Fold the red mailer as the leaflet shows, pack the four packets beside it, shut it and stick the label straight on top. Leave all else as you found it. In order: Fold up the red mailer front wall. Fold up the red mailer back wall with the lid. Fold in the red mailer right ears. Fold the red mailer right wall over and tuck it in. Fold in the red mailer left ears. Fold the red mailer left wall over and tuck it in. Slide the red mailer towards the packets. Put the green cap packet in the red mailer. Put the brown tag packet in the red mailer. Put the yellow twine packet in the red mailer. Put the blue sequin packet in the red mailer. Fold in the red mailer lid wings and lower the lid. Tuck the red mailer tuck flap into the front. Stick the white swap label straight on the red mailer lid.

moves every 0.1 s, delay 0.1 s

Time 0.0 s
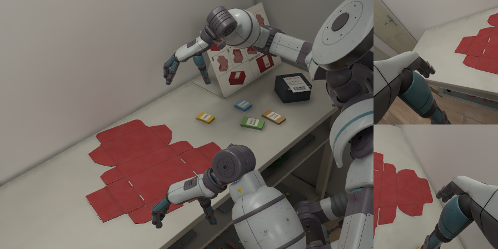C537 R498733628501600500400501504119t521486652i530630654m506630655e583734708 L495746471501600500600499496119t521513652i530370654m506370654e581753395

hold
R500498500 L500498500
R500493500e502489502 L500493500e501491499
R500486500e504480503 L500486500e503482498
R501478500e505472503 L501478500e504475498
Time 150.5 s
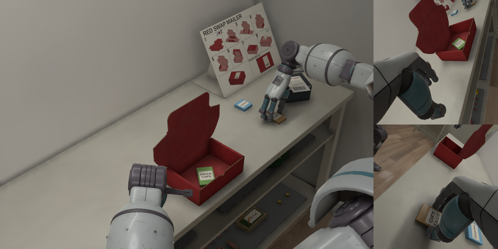C537 R584781642499600499429499429047t521521654i530589655m506589655e658706575 L474751485494600502503502400061t521482653i530402655m506401654e475713346

Ri500497499
Ri500496500m500498500
hold
hold
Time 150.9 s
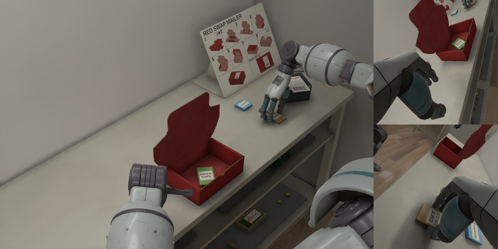C537 R584781642499600499429499429047t521523653i530590654m506591655e658706575 L474751485494600502503502400061t521482653i530402655m506401654e475713346

hold
R500496500
R500490500
R500479500
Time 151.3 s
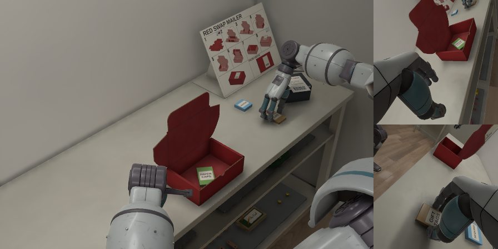C537 R584781642499600499429499429046t521523653i530590655m506590655e658706575 L474751485494600502503502400061t521482653i530402655m506401654e475713346

R500472500
R501478500
R501491500
hold
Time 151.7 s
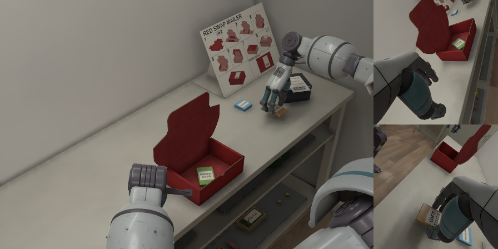C537 R584772642499600499429499429046t521523653i530590655m506590655e661703575 L474751485494600502503502400061t521482653i530402655m506401654e475713346

R499500500
hold
hold
R499491486500502500500
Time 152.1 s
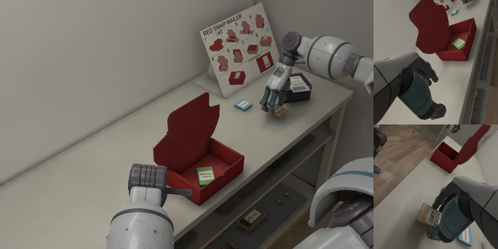C537 R584772642499600499429499429046t521523653i530590655m506590655e662703575 L474751485494600502503502400061t521482653i530402655m506401654e475713346

R498482470500505500500
R498476453500508500500e559493492
R497475443500509501500e561489490
R493479438499510501500e553488490
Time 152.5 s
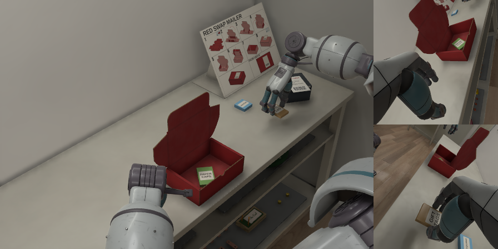C537 R583765629500600500424500435046t521523653i530589655m506590655e675702574 L474751485494600502502502400061t521482653i530402655m506401654e475713346

R487482440499510501500e542489490
R480488443499510501500e528492493
R474492446499510501500e516496495
R468496447499510501500e506501497
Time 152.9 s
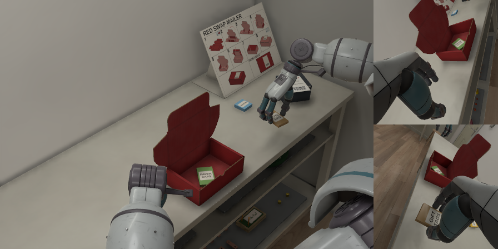C537 R575759603500600500415500447046t521523653i530589655m506590655e694697569 L474751485494600502503502400061t521482653i530402655m506401654e475714346

R464497448499510501500e498504499
R462500448499510501500e492507501
R462500448499510500500e488509502
R461500449500510501500e483511503
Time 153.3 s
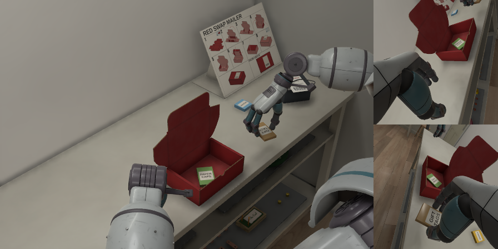C537 R562758585500600500409500458046t521523653i530589655m506590655e692698569 L474751485494600502503502400061t521482653i530402655m506401654e475713346

R459499450500510501500e478513503
R457499455500510501500e471516503
R453498459500510501500e463518503
R449498466500509501500e456520503
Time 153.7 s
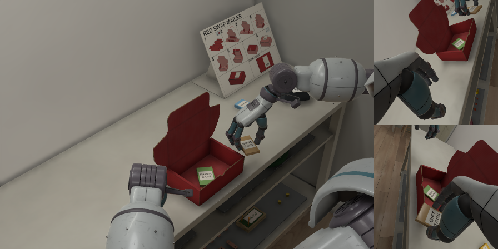C537 R546758566501600500404501472046t521523653i530589655m506590655e683704571 L474751485494600502503502400061t521482653i530402655m506401654e475713346

R445497471500509501500e449520502
R443497475500510500500e444519500
R442497477500510500500e442517498
R454508487501507500500
